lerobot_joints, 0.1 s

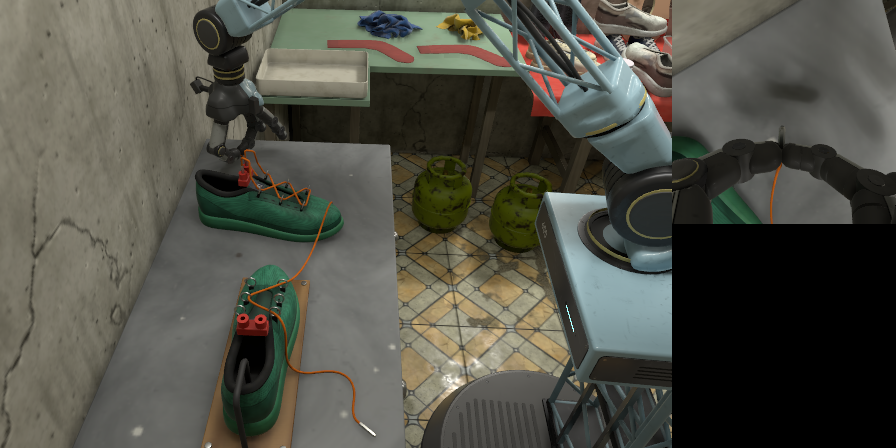R joints 10 42 -14 84 12 55 90, 783 -250 55, 1 0 -100, -46 -89 0, 0, tips 0 -14 157, 30 114 166, 0 7 160, -30 114 166. Torso joints 524. Camera 481 700 701, 7 -75 -65, -99 -10 1
{"j1.pos": 9.8, "j2.pos": 41.9, "j3.pos": -14.5, "j4.pos": 83.9, "j5.pos": 11.9, "j6.pos": 55.4, "j7.pos": 89.8, "grip.pos": 0, "thumb_x.pos": 0.0, "thumb_y.pos": -13.6, "thumb_z.pos": 157.5, "index_x.pos": 30.3, "index_y.pos": 113.6, "index_z.pos": 165.7, "middle_x.pos": 0.0, "middle_y.pos": 7.0, "middle_z.pos": 159.8, "ring_x.pos": -30.3, "ring_y.pos": 113.8, "ring_z.pos": 165.7, "t1.pos": 523.8}

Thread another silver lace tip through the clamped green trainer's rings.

{"j1.pos": 10.8, "j2.pos": 35.9, "j3.pos": -13.1, "j4.pos": 87.1, "j5.pos": 10.8, "j6.pos": 57.7, "j7.pos": 83.2, "grip.pos": 0, "thumb_x.pos": 0.0, "thumb_y.pos": -10.3, "thumb_z.pos": 155.7, "index_x.pos": 30.3, "index_y.pos": 105.6, "index_z.pos": 170.7, "middle_x.pos": 0.0, "middle_y.pos": 0.7, "middle_z.pos": 156.2, "ring_x.pos": -30.3, "ring_y.pos": 105.9, "ring_z.pos": 170.7, "t1.pos": 523.8}
